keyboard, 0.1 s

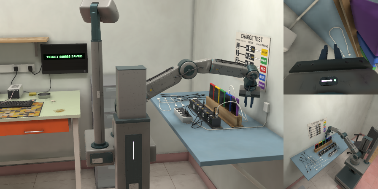R 614 568 1930, 11 92 38, -96 -1 29, 20. Base. Camera 670, 0 25 97, 100 0 0

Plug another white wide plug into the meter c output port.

> f1
